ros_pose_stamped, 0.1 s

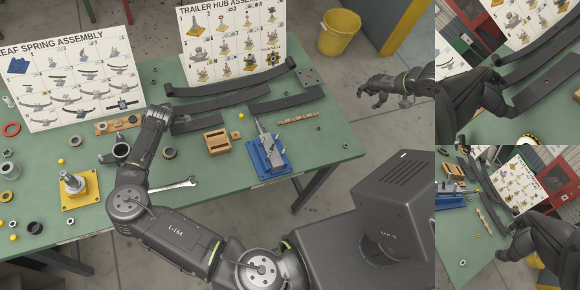R 452 -309 232, 0 0 -100, 91 42 0, 26, tips 13 12 104, 13 66 105, 6 36 62, -8 34 55, -18 33 50. L 648 269 74, -1 -14 -99, -100 9 0, 34, tips 13 -7 105, 13 -72 106, 5 -37 62, -8 -34 56, -18 -33 50. Base. Camera 41 324 988, 45 -17 -88, -30 -95 3
right_pose: {position: {x: 0.4525, y: -0.3093, z: 0.2323}, orientation: {x: 0.538, y: 0.843, z: -0.001, w: 0.003}}
right_gripper: {position: 0.0265}
right_thumb: {thumb_x: 0.0128, thumb_y: 0.0122, thumb_z: 0.1043}
right_index: {index_x: 0.0129, index_y: 0.0663, index_z: 0.1052}
right_middle: {middle_x: 0.0057, middle_y: 0.0362, middle_z: 0.0620}
right_ring: {ring_x: -0.0079, ring_y: 0.0337, ring_z: 0.0551}
right_little: {little_x: -0.0183, little_y: 0.0330, little_z: 0.0495}
left_pose: {position: {x: 0.6477, y: 0.2689, z: 0.0738}, orientation: {x: 0.674, y: -0.735, z: 0.049, w: 0.053}}
left_gripper: {position: 0.0344}
left_thumb: {thumb_x: 0.0126, thumb_y: -0.0071, thumb_z: 0.1048}
left_index: {index_x: 0.0125, index_y: -0.0716, index_z: 0.1056}
left_middle: {middle_x: 0.0053, middle_y: -0.0367, middle_z: 0.0624}
left_ring: {ring_x: -0.0081, ring_y: -0.0337, ring_z: 0.0555}
left_little: {little_x: -0.0182, little_y: -0.0330, little_z: 0.0502}
base: {forward: 0.0000, left: 0.0000, turn_left: 0.000}

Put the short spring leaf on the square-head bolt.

right_pose: {position: {x: 0.4522, y: -0.3096, z: 0.2320}, orientation: {x: 0.538, y: 0.843, z: 0.000, w: 0.003}}
right_gripper: {position: 0.0264}
right_thumb: {thumb_x: 0.0127, thumb_y: 0.0122, thumb_z: 0.1044}
right_index: {index_x: 0.0128, index_y: 0.0661, index_z: 0.1051}
right_middle: {middle_x: 0.0057, middle_y: 0.0362, middle_z: 0.0621}
right_ring: {ring_x: -0.0079, ring_y: 0.0338, ring_z: 0.0544}
right_little: {little_x: -0.0182, little_y: 0.0330, little_z: 0.0496}
left_pose: {position: {x: 0.6480, y: 0.2687, z: 0.0481}, orientation: {x: 0.705, y: -0.705, z: 0.051, w: 0.051}}
left_gripper: {position: 0.0345}
left_thumb: {thumb_x: 0.0127, thumb_y: -0.0069, thumb_z: 0.1048}
left_index: {index_x: 0.0125, index_y: -0.0718, index_z: 0.1053}
left_middle: {middle_x: 0.0054, middle_y: -0.0367, middle_z: 0.0629}
left_ring: {ring_x: -0.0081, ring_y: -0.0338, ring_z: 0.0555}
left_little: {little_x: -0.0181, little_y: -0.0330, little_z: 0.0503}
base: {forward: 0.0000, left: 0.0001, turn_left: 0.000}
